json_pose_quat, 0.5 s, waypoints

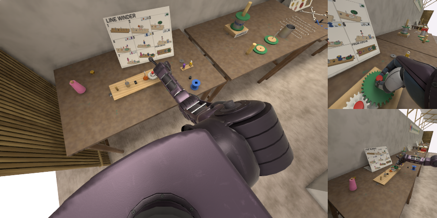R 613 -305 65, 55 12 -83, 21 -98 0, 4, tips 13 27 104, 14 49 105, 6 37 52, -9 36 47, -18 35 43. Base. Head -30 66. Camera 104 -33 669, 35 -20 -91, -50 -87 0
{"arm": {"position": [0.613, -0.305, 0.065], "rotation": [0.033, -0.951, -0.102, -0.291], "gripper": 0.004, "thumb": [0.013, 0.027, 0.104], "index": [0.014, 0.049, 0.105], "middle": [0.006, 0.037, 0.052], "ring": [-0.009, 0.036, 0.047], "little": [-0.018, 0.035, 0.043]}, "base": [0.000, 0.000, 0.000], "head": [-0.524, 1.149]}

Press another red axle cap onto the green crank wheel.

{"arm": {"position": [0.613, -0.305, 0.068], "rotation": [0.033, -0.950, -0.102, -0.295], "gripper": 0.014, "thumb": [0.013, 0.019, 0.104], "index": [0.013, 0.058, 0.105], "middle": [0.006, 0.036, 0.054], "ring": [-0.008, 0.035, 0.047], "little": [-0.018, 0.035, 0.044]}}
